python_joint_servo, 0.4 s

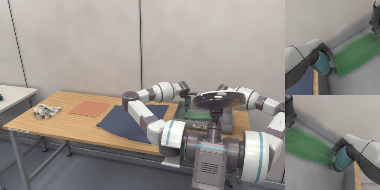R joints 132 28 -91 91 61 -75 66, 887 5 881, -1 0 -100, 100 3 -1, 37, tips 21 30 153, 30 87 155, 6 87 154. L joints -44 130 84 97 66 -66 55, 884 239 883, 0 -1 -100, -100 -2 0, 37, tips 21 -29 153, 30 -87 155, 6 -87 155. Torso joints 252. Base. Camera -966 -10 1799, 87 30 -40, 31 -95 -2
right.servo_j([2.305, 0.480, -1.586, 1.593, 1.064, -1.301, 1.159])
right.gripper.move(0.037)
right.move_thumb(0.021, 0.030, 0.153)
right.move_index(0.030, 0.087, 0.155)
right.move_middle(0.006, 0.087, 0.154)
left.servo_j([-0.775, 2.265, 1.472, 1.695, 1.152, -1.143, 0.953])
left.gripper.move(0.037)
left.move_thumb(0.021, -0.029, 0.153)
left.move_index(0.030, -0.087, 0.155)
left.move_middle(0.006, -0.087, 0.155)
torso.move(0.252)
base.move(0.000, 0.000, 0.000)

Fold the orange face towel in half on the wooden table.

right.servo_j([2.368, 0.506, -1.551, 1.672, 1.105, -1.383, 1.185])
right.move_index(0.030, 0.088, 0.155)
left.servo_j([-0.702, 2.229, 1.498, 1.767, 1.197, -1.219, 0.947])
left.move_thumb(0.021, -0.029, 0.154)
torso.move(0.248)
